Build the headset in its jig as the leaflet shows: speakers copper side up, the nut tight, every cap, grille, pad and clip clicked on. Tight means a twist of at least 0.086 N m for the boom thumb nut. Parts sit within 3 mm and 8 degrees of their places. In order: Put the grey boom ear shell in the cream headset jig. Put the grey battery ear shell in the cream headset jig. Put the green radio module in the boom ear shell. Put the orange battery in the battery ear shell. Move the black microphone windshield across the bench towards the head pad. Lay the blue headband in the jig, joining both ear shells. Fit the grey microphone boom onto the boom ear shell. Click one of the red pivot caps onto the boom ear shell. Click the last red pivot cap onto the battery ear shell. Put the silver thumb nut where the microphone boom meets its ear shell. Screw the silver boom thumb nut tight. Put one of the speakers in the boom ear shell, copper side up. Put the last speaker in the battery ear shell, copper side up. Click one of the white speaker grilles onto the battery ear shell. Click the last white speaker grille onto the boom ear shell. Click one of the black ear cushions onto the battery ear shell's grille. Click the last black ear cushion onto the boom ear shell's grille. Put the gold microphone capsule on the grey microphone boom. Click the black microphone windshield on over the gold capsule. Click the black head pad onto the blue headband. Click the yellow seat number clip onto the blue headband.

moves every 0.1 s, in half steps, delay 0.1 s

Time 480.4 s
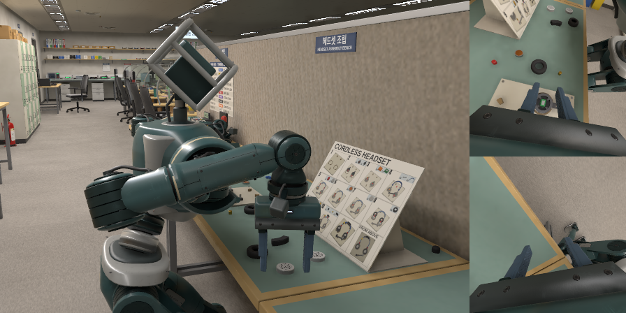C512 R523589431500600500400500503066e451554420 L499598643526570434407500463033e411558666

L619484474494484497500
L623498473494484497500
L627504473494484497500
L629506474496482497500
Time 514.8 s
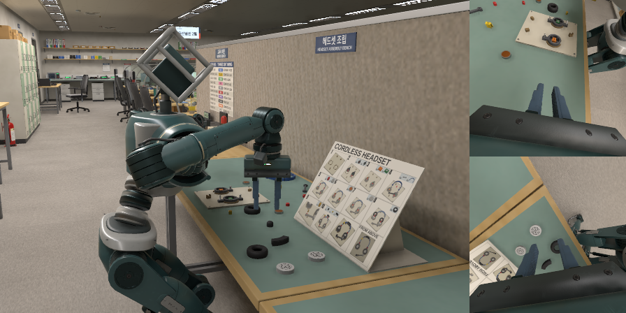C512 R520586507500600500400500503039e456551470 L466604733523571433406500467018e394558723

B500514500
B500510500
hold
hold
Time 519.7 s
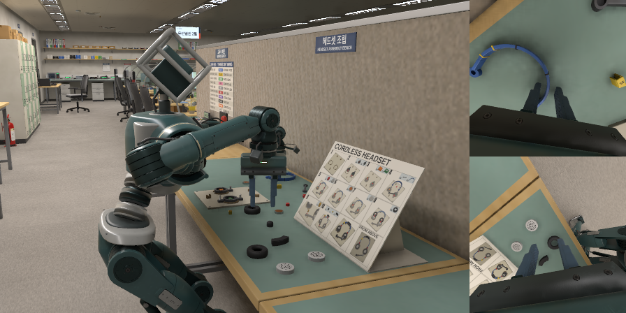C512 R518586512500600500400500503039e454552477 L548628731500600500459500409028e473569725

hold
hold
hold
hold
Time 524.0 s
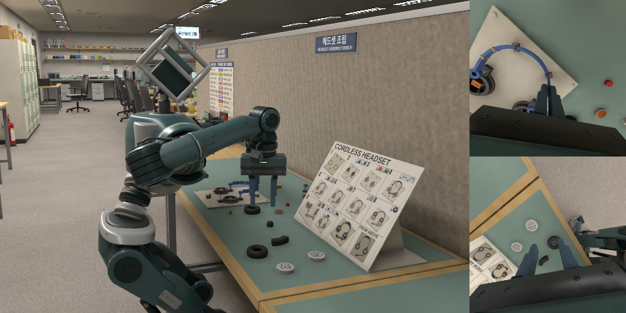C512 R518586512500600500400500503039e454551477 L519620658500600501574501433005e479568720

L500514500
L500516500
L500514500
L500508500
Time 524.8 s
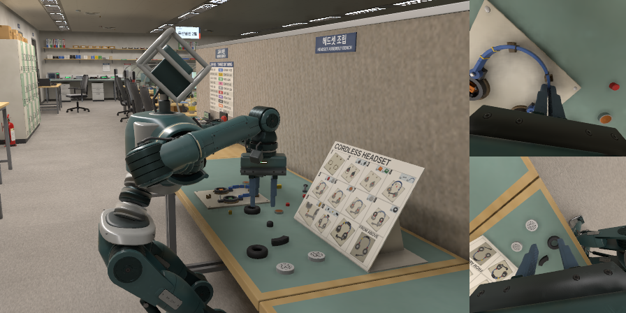C512 R518586512500600500400500503039e454551477 L519623658500600501574501433005e479569720

hold
hold
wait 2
L500476500
L502452500498502500513
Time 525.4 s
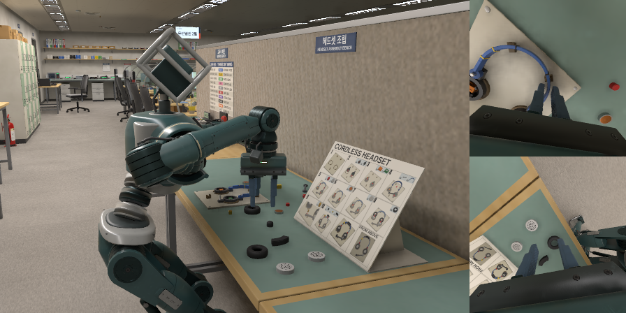C512 R518586512500600500400500503039e454551477 L519623658500600501574501433015e479570720

L509448504498510500500
L520456510498522502500
L535470517495544505500
L545484521495562507500
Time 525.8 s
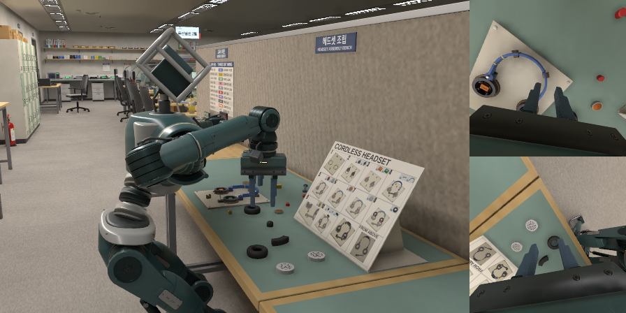C512 R518586512500600500400500503039e454551477 L522613659499600499565500424028e479565721

L550494524496570509500
L552496524496572509500
L552498526498574510500
L552500528499574508500
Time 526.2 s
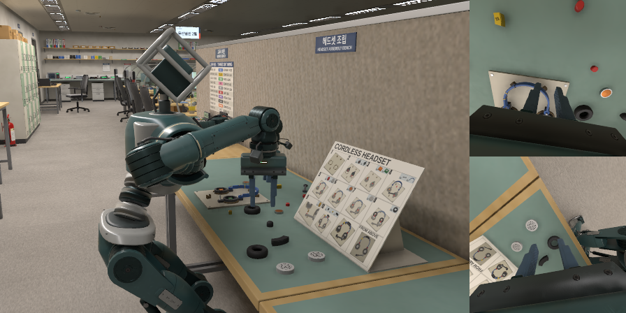C512 R518586512500600500400500503039e454551477 L533611665491600498519500402028e483564717

L552500528500574508500
L552500528502572509500
L554500529504574509500
L553500531506572509500
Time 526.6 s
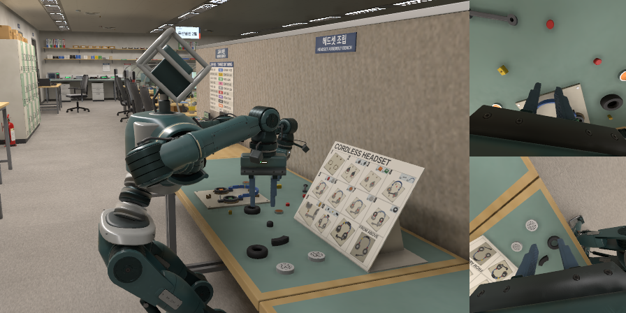C512 R518586512500600500400500503039e454551477 L544611671484599506465500406028e490563710

L555500531507572507500
L555500531507572505500
L557502531509574506500
L557502531509574504500
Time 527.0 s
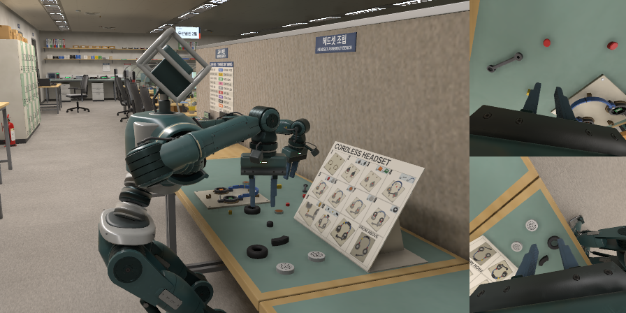C512 R518586512500600500400500503039e454551477 L556611678484597519422499437028e496560700

L557506531510574502500
L557510533512574500500
L553520532512574500500
L547528531510570500500
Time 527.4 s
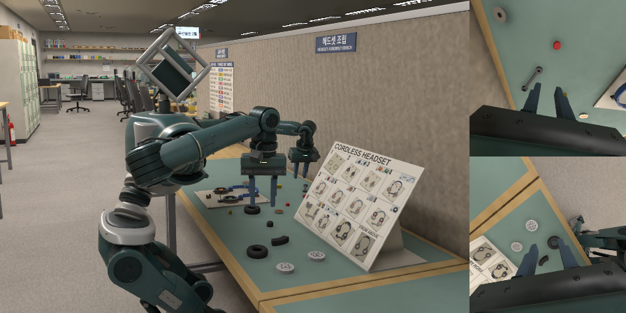C512 R518586512500600500400500503039e454551477 L568613685495594532401500487028e500559693

L532534526508552500500
L515536519505532497500
L506532513502516498500
L502522511
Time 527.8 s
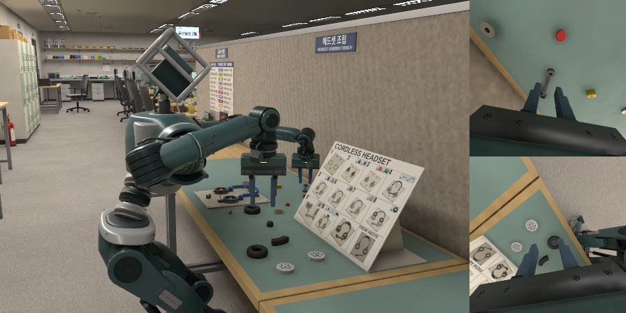C512 R518586512500600500400500503039e454551477 L573620690508593537402500521028e499561694

L501514504
L500508502
hold
hold
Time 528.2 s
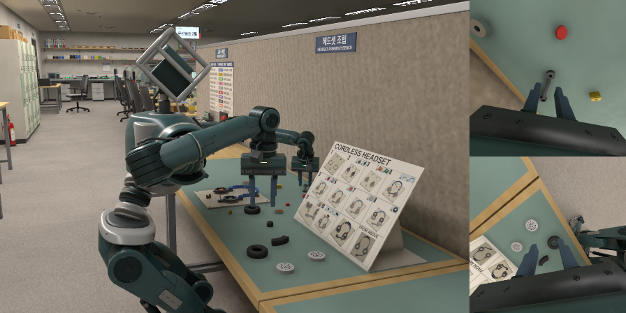C512 R518586512500600500400500503039e454551477 L574623691508593537402499521028e499563695

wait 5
L503512505
L504522511500498500500
L504524511
L502516509
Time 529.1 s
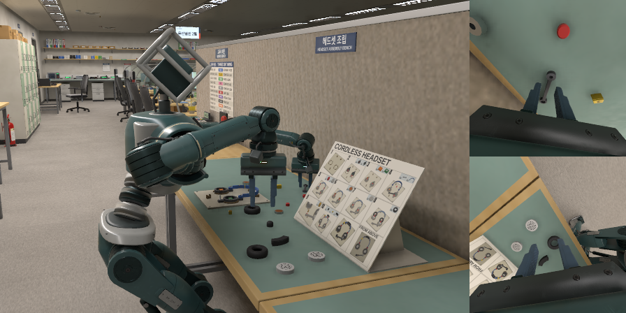C512 R518586512500600500400500503039e454551477 L574625692507593537402500521028e499565694

L501508504
hold
hold
L500500500500500500472
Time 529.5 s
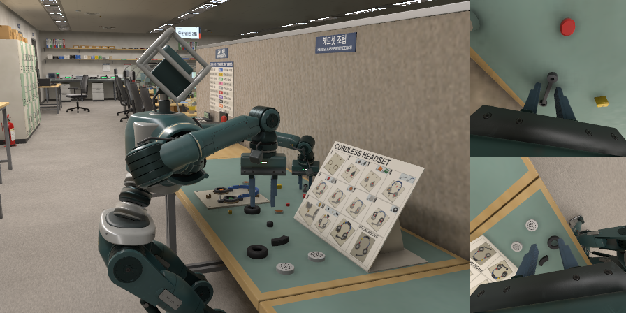C512 R518586512500600500400500503039e454551477 L574627693507593537402500520028e499566694

hold
hold
hold
hold
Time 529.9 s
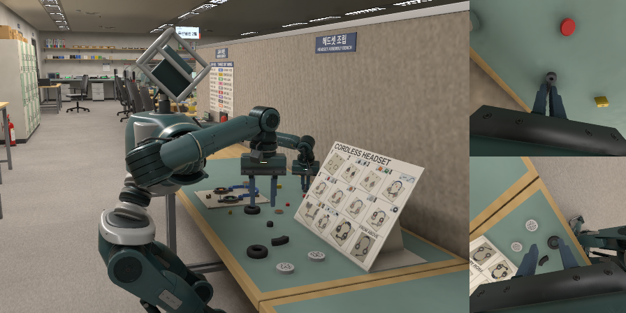C512 R518586512500600500400500503039e454551477 L574627693507593537402499520007e499566694

hold
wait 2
L498480491
L495460483
L490444476500496500500
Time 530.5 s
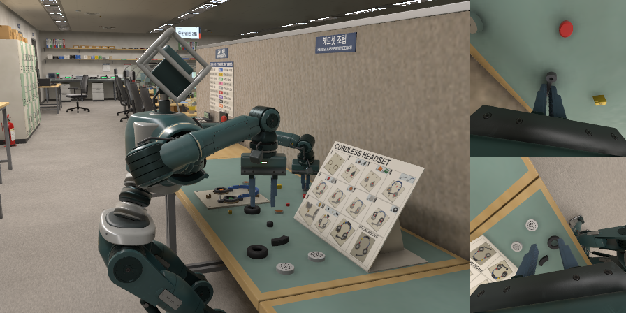C512 R518586512500600500400500503039e454551477 L574624692507593537402500520007e499565694

L481442472500490500500
L449446460500480500500
L414458451500470500500
L394476449500466502500
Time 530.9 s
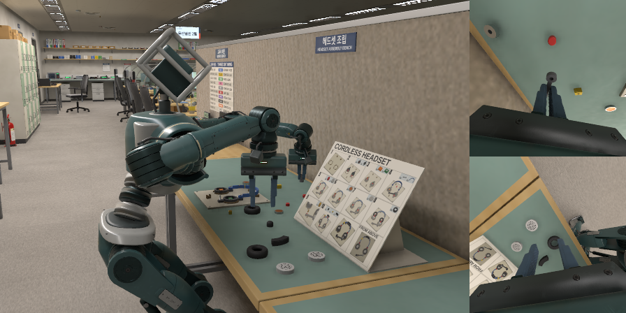C512 R518586512500600500400500503039e454551477 L566613684504593538401501510007e498558697

L385490450498464502500e474478540
L383498451500464502500e476458530
L383500453500466502500e480454521
L379502451499464504500e481456515
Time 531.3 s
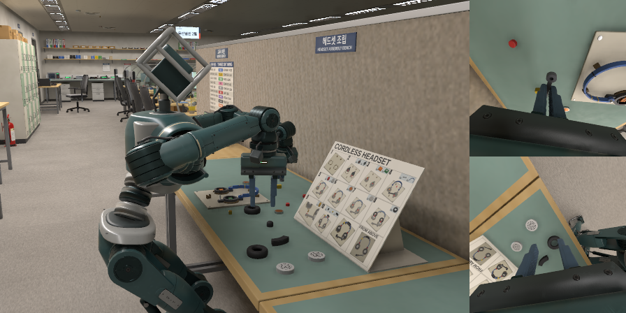C512 R518586512500600500400500503039e454551477 L542610674495593537401501485007e493552705

L381502451499464504500e486472512
L381502451500464502500e488484512
L381502449500466502500
L383502449500466502500
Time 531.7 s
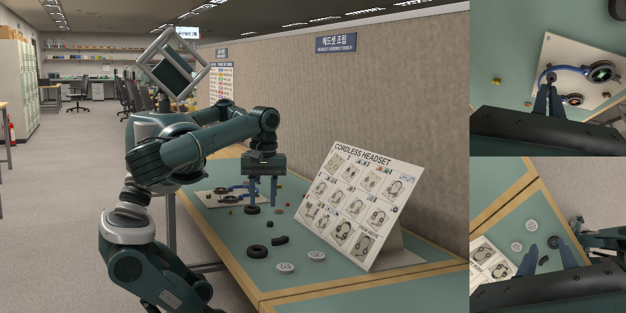C512 R518586512500600500400500503039e454551477 L517611663486593535408501460007e489546708

L383500449498464502500
L381502451498464502500
L387506454499466504500
L413512467499476504500
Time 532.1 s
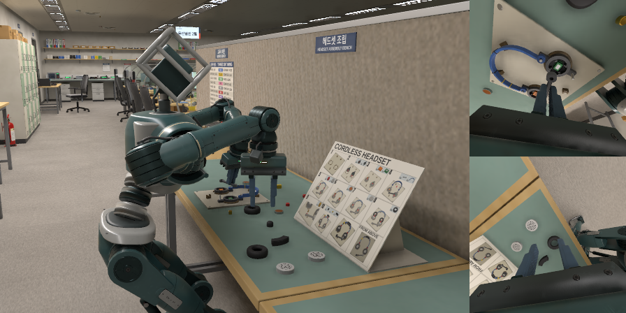C512 R518586512500600500400500503039e454551477 L492611652478593530421501439007e489545708

L443518481500486502500e507506493
L469522494e504508499
L485522501e502510502
L496516501e499504504
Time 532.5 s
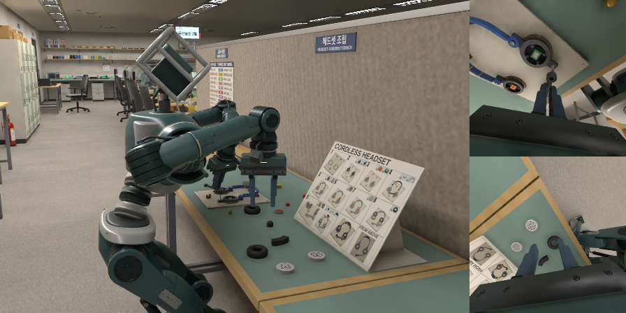C512 R518586512500600500400500503039e454551477 L481615649475593528427500432007e490547707

L500508502e500504502
L500502500e500500502
hold
hold
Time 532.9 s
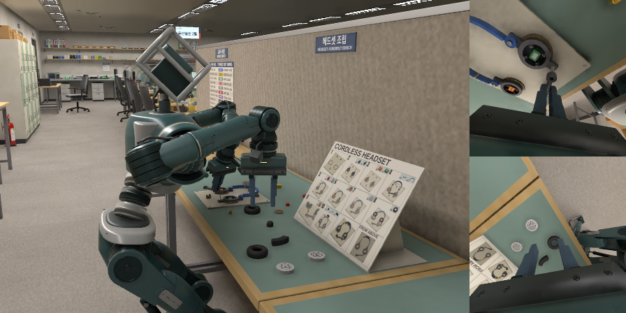C512 R518586512500600500400500503039e454551477 L481616650474593528427500432007e490548707

hold
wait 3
L500504500500498500500
L498510500
L498510500
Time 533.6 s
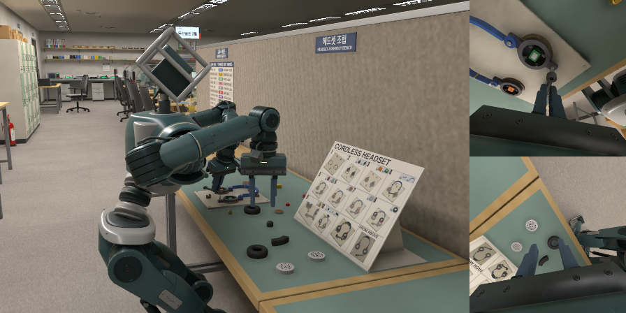C512 R518586512500600500400500503039e454551477 L481617649474593528427500431007e490548707

L500508500
L500510500
L500514500
L500514500
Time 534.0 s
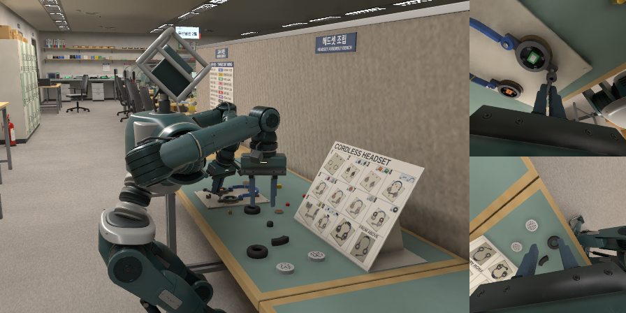C512 R518586512500600500400500503039e454551477 L481619649474593527427500431007e491549707

L500512500498500498500
L500512500
L500512500500500500500
L500508500
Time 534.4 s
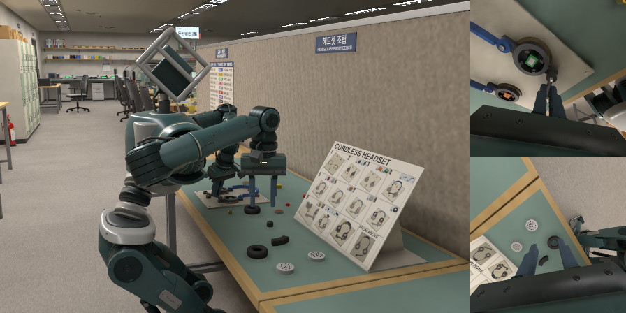C512 R518586512500600500400500503039e454551477 L481622649475593527427500431007e491551707

hold
hold
L500500500500500500510
hold
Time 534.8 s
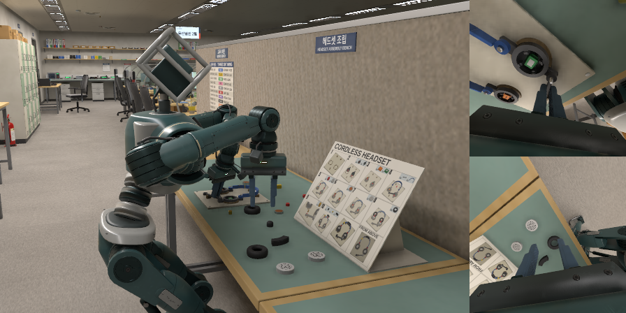C512 R518586512500600500400500503039e454551477 L481623649475593527427500431007e491551707

hold
hold
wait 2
L507476493
L517452487498498500515
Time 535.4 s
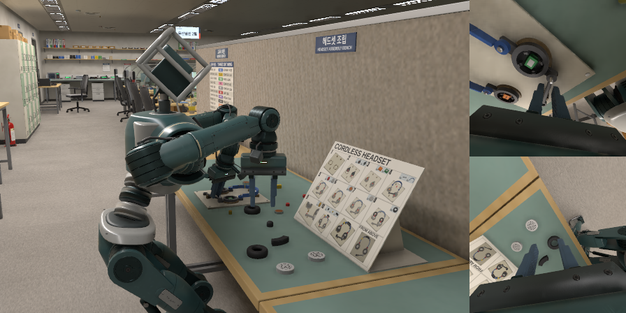C512 R518586512500600500400500503039e454551477 L481622649475593527427500431017e491551707

L534448482496494497500
L554456482495490495500
L587472482491480492500
L619486484488470488500
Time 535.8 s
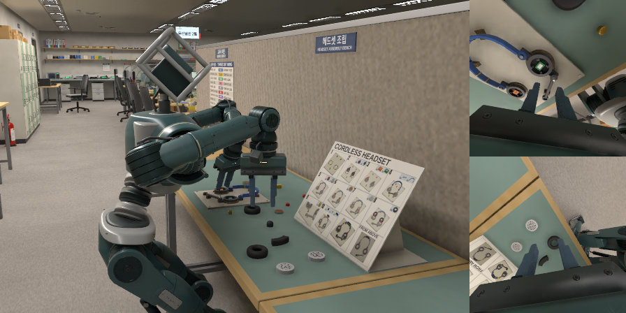C512 R518586512500600500400500503039e454551477 L490612646476594523431500427032e491546706

L635496485487464483500
L637502485487464481500
L639504486490464480500e517502475
L641504488490464478500
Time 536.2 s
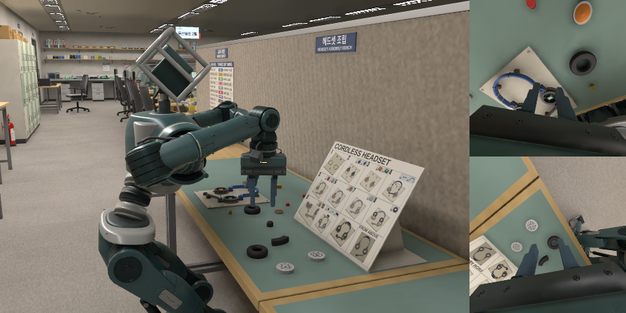C512 R518586512500600500400500503039e454551477 L519611643483598508452499412032e492548704

L641512488492466476500
L631526488494468478500
L587540492495476485500
L544548496498484489500
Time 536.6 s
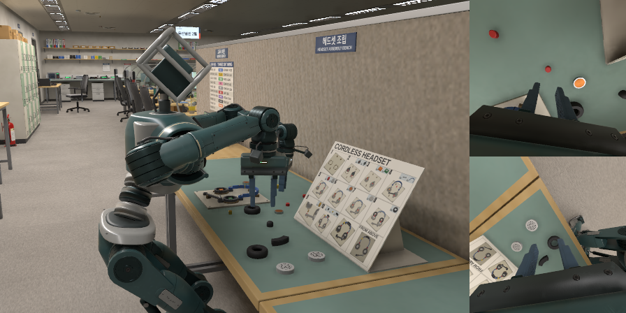C512 R518586512500600500400500503039e454551477 L547614640496600501475500403032e498550696

L515542499
L504530499501498496500
L500516500
L498508500
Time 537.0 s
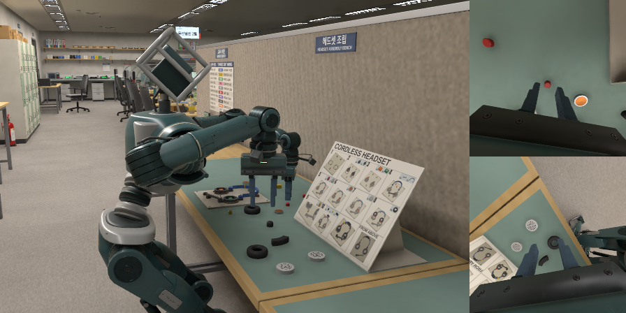C512 R518586512500600500400500503039e454551477 L550622640500600500480500402032e499555694

hold
hold
L500500500
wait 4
L500514500
L500528500
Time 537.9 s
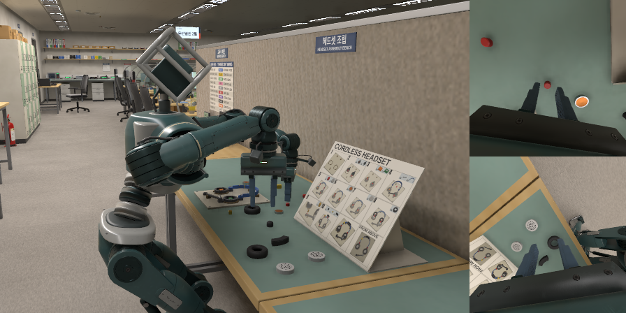C512 R518586512500600500400500503039e454551477 L550623640500600500480500402032e499555694

L500528500
L502518502
L500510502
L500504500
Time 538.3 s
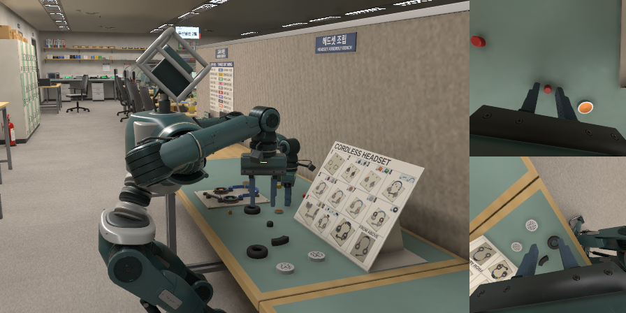C512 R518586512500600500400500503039e454551477 L550628640500600500480500402032e499558694

hold
L500498500498500500475
hold
L500500500500500500500
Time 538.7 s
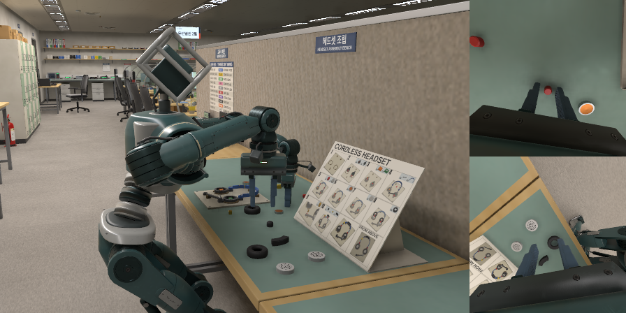C512 R518586512500600500400500503039e454551477 L550628640500600500480500402027e499558694

hold
hold
hold
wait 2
L500482500
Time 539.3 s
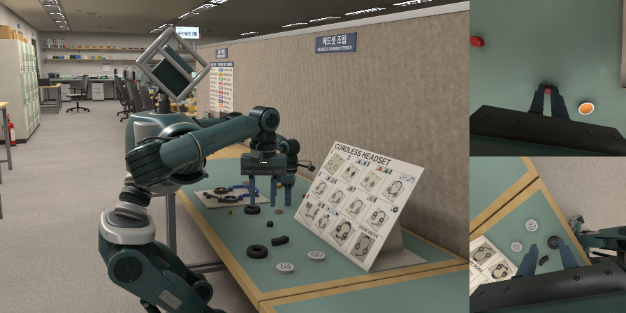C512 R518586512500600500400500503039e454551477 L550628640500600500480500402014e499558694

L498460500
L494442501500496500500
L483436505500492500500
L444442514500486500500
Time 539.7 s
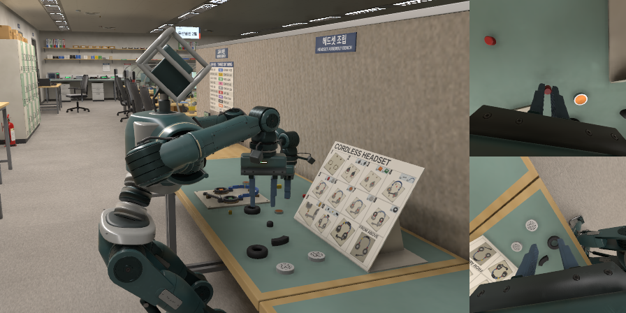C512 R518586512500600500400500503039e454551477 L549619641500600500482500402014e499555695

L406458525500480502500
L385476529500478502500
L378492530500476502500
L376504531502476502500e443482562
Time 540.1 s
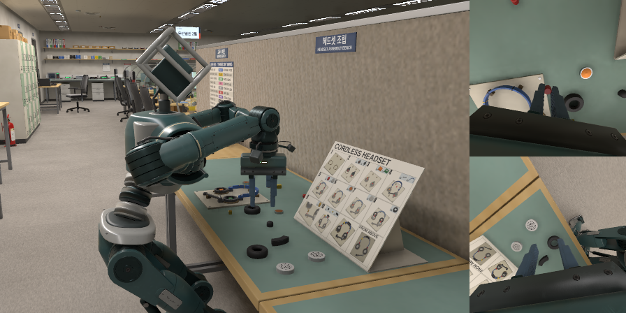C512 R518586512500600500400500503039e454551477 L529611645501600500496500400014e490548707

L383508529502478502500
L410518522500484502500
L444526514500490502500
L475528505
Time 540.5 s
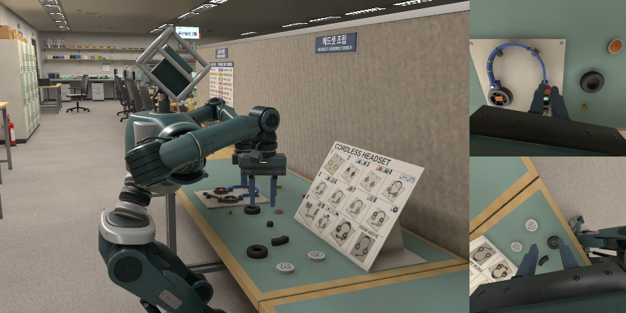C512 R518586512500600500400500503039e454551477 L507614651501600500510500401014e479545718

L492522500
L498514500
L500508500
hold
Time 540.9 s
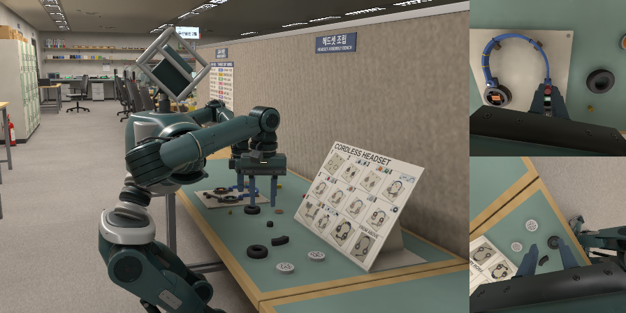C512 R518586512500600500400500503039e454551477 L505617651500600500511500401014e479548719

hold
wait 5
L500506500
L500512500
L500512500
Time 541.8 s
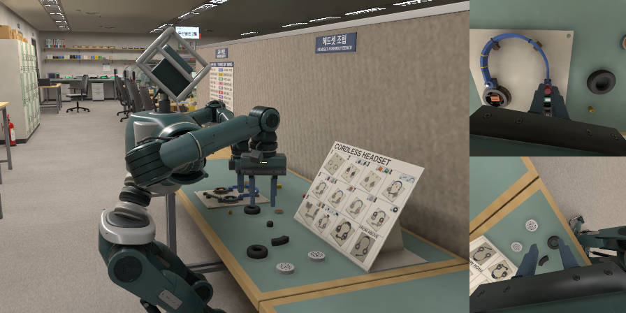C512 R518586512500600500400500503039e454551477 L505619651500600500511500401014e479548719

L500510500
L500510500
L500510500
L500510500
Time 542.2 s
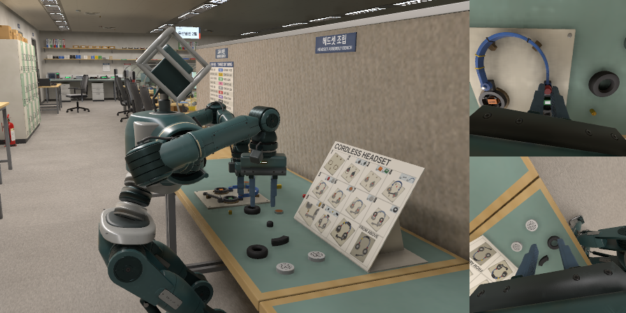C512 R518586512500600500400500503039e454551477 L505621651500600500511500401014e479550719

L500508500
hold
hold
L500512500
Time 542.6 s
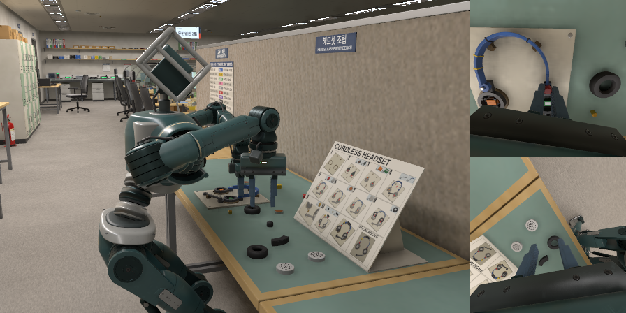C512 R518586512500600500400500503039e454551477 L505621651500600500511500401014e479550719

L500516500
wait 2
L500512500
L500506500
L500500500
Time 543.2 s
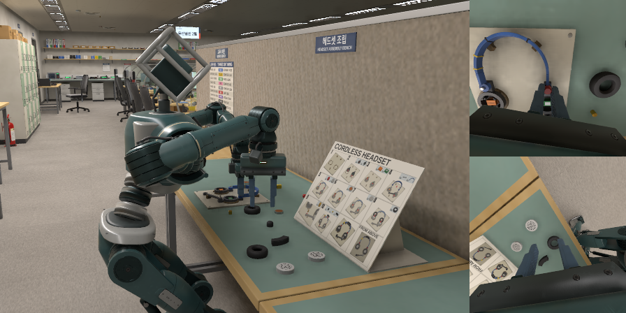C512 R518586512500600500400500503039e454551477 L505621651501600500511500401014e479550719

L500496500
L500494500
hold
hold
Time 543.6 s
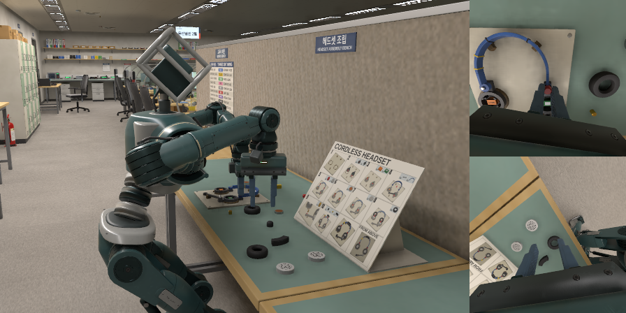C512 R518586512500600500400500503039e454551477 L505621651500600500511500401014e479550719

hold
hold
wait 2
L500504500
L500506500500500500510
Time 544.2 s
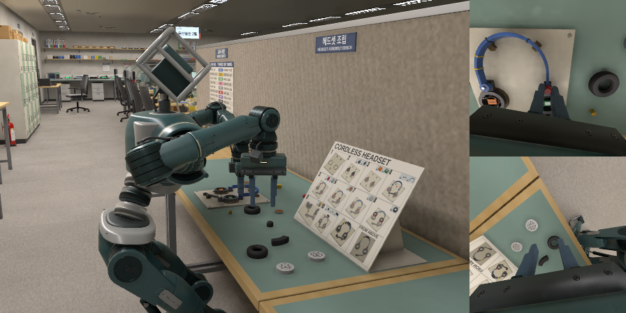C512 R518586512500600500400500503039e454551477 L505621651500600500511500401014e479550719

L500504500500500500508
hold
hold
hold
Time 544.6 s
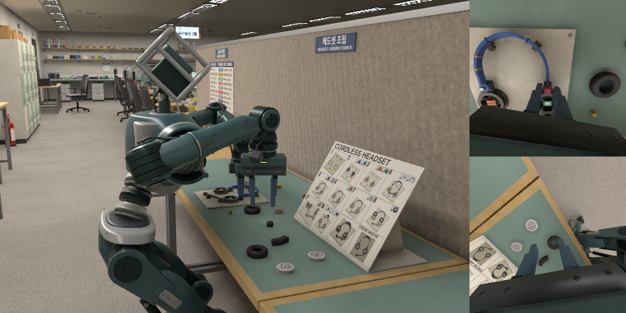C512 R518586512500600500400500503039e454551477 L505621651500600500511500401022e479550719

hold
L500476500
L504454503500498500510
L525450507500494500500
L553462512500486500500e501478492
